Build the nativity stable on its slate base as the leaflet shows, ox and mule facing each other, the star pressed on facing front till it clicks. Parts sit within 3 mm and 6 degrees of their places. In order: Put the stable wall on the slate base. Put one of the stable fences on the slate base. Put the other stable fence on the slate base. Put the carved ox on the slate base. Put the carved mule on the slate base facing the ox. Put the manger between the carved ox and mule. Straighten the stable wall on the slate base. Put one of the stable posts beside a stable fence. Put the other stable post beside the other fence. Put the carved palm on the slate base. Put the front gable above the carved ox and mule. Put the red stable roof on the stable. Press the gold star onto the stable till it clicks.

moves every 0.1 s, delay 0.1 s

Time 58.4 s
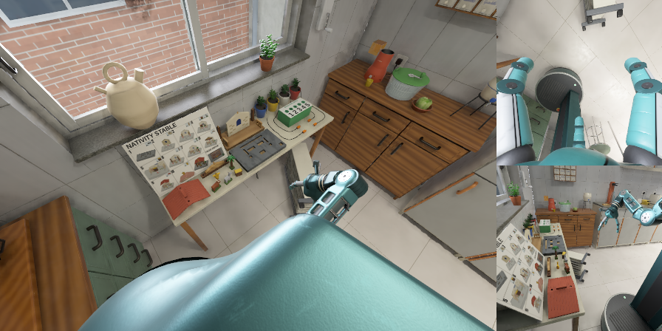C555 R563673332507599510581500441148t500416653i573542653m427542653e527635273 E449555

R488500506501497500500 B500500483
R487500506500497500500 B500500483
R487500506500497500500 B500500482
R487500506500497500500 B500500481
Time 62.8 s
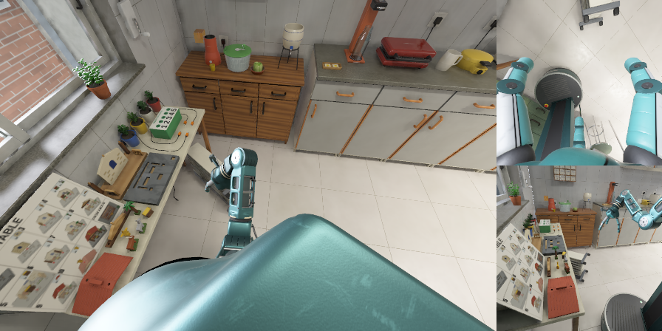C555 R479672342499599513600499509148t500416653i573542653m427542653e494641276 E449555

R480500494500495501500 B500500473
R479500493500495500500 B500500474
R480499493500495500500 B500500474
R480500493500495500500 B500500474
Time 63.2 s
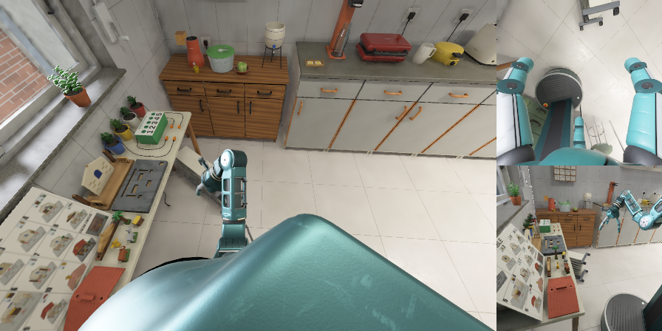C555 R471673340498599513599500517148t500416653i573542653m427542653e491642275 E449555

R480500493500495500500 B500500474
R480500492499494500500 B500500474
R481500492499494500500 B500500474
R481500492500495501500 B500500474
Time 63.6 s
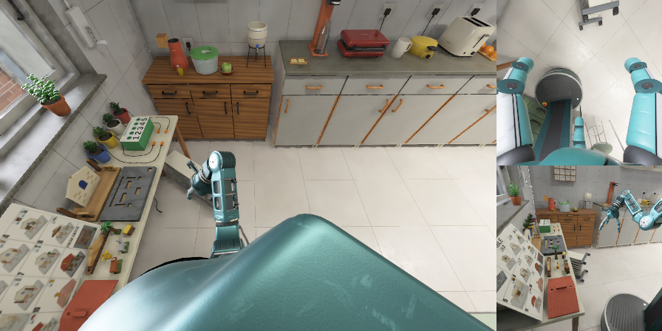C554 R462672337497599512597499524148t500416653i573542653m427542653e488642274 E449555

R481500491500495501500 B500500475
R481500490500495500500 B500500475
R481500490500495500500 B500500475
R482500491500495500500 B500500475
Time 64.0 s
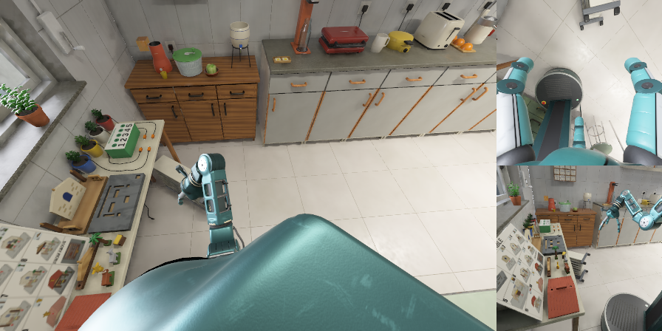C554 R454673333496599512595500532148t500416653i573542653m427542653e485643273 E449555

R483500491500495500500 B500500475
R483500490500495500500 B500500475
R483500489500495501500 B500500475
R483500489500495501500 B500500476
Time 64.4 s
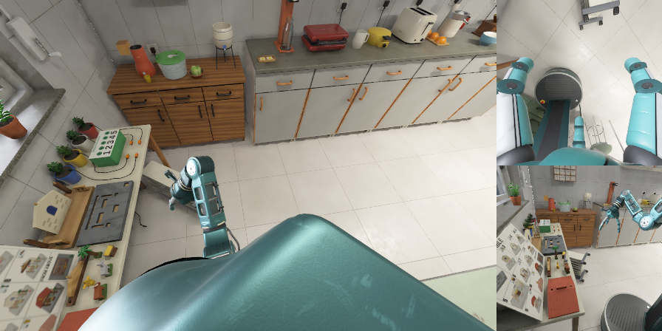C555 R446673329496599512592499539148t500416653i573542653m427542653e482643271 E449555

R483500489500495500500 B500500476
R483500489500495500500 B500500476
R484500489500496500500 B500500476
R485500488500496500500 B500500477
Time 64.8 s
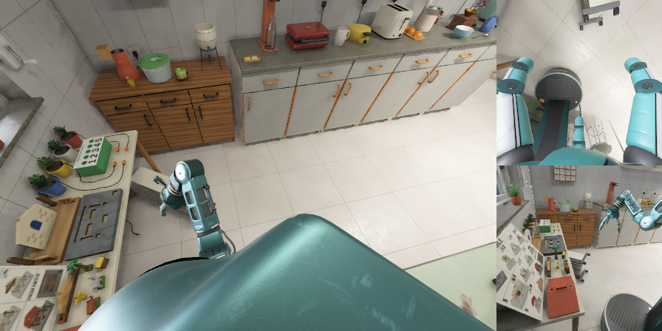C554 R439673324494599512589500546148t500416653i573542653m427542653e480643270 E449555

R485500488500495500500 B500500477
R485500488499495500500 B500500477
R485499489499495500500 B500500477
R486499488500496501500 B500500478
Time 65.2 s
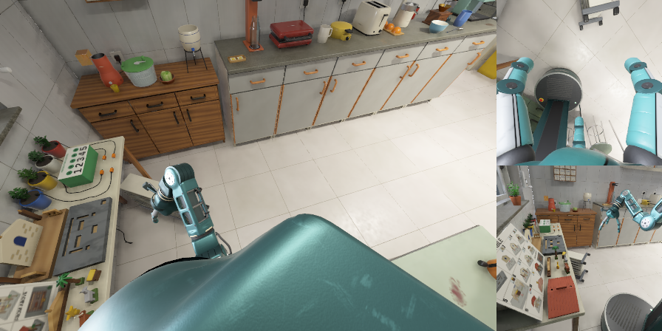C554 R433673319494599511586499551148t500416653i573542653m427542653e478643268 E449555

R486500488500496501500 B500500478
R487501487500495500500 B500500478
R487500488500495500500 B500500479
R487500488500496500500 B500500479
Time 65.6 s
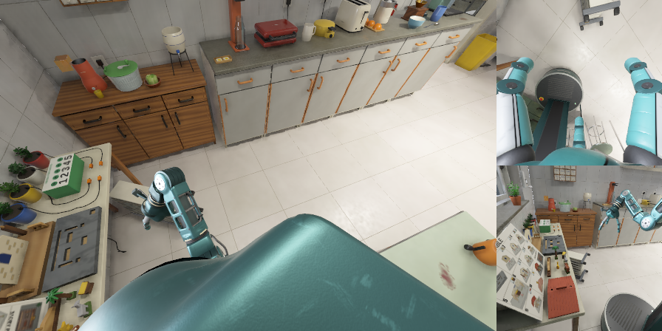C554 R427673314493599511582500557148t500416653i573542653m427542653e476643267 E449555

R487500488500496500500 B500500479
R488500488500496500500 B500500480
R489499488500496500500 B500500481
R489499488500496500500 B500500481
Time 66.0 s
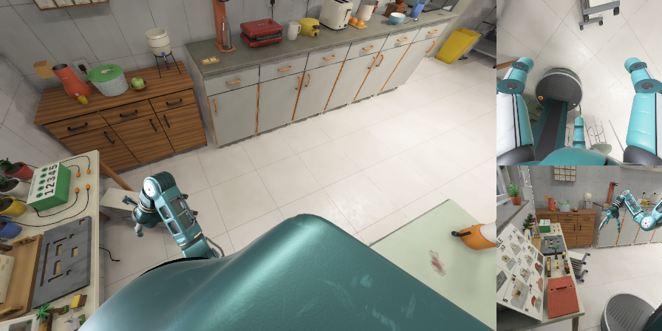C555 R421673309493599510578499562148t500416653i573542653m427542653e474644265 E449555

R490500488499496501500 B500500481
R490500488499496501500 B500500481
R490500488500496500500 B500500481
R491500488500496500500 B500500482
